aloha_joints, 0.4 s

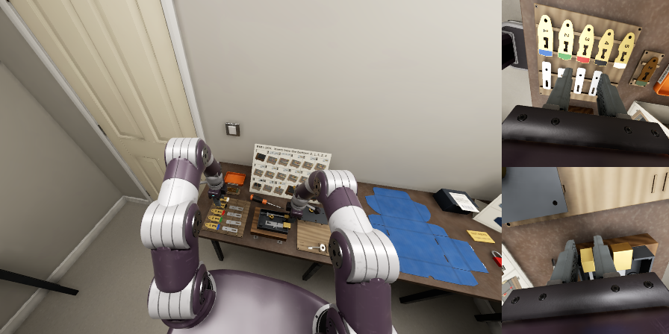R joints -11 49 28 77 6 26 -86, 488 -94 950, 0 5 -100, -100 -3 0, 26. L joints 13 33 28 89 0 30 -102, 459 278 1031, 0 0 -100, 100 2 0, 38. Torso joints 869. Base. Camera 24 19 1748, 69 15 -70, 22 -98 0
[0.219, 0.569, 0.492, 1.555, 0.001, 0.526, -1.776, 0.41, -0.192, 0.848, 0.485, 1.341, 0.112, 0.460, -1.509, 0.28, 0.869, 0.000, 0.000, 0.000]

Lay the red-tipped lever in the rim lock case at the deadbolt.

[0.216, 0.635, 0.519, 1.527, 0.001, 0.461, -1.773, 0.41, -0.181, 0.749, 0.476, 1.404, 0.101, 0.502, -1.455, 0.28, 0.869, 0.000, 0.000, 0.000]
